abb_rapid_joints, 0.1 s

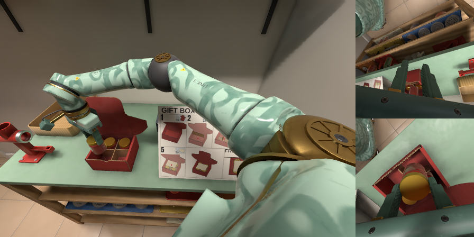R joints 100 16 -104 64 -110 95 -86, 586 -107 170, 0 1 -100, 97 25 1, 49. L joints 80 53 -64 91 132 -107 -19, 521 255 237, 2 -39 -92, 100 0 2, 24. Torso joints 338. Base. Head -48 42. Camera 123 -62 581, 50 -55 -67, -74 -67 0
T_ROB_R: MoveAbsJ [99.9,15.6,-103.8,64.0,-109.7,94.5,-85.7], vmax, fine, tool0;
T_ROB_R: g_MoveTo 49.4;
T_ROB_L: MoveAbsJ [80.3,52.7,-63.8,91.0,132.0,-106.8,-19.5], vmax, fine, tool0;
T_ROB_L: g_MoveTo 24.0;
Set_torso [337.7];
Set_base [0.0,0.0,0.0];
Set_head [-48.1,42.0];

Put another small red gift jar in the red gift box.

T_ROB_R: MoveAbsJ [97.7,15.0,-103.9,63.5,-110.2,92.6,-84.6], vmax, fine, tool0;
T_ROB_R: g_MoveTo 39.0;
Set_base [-0.1,0.0,0.0];
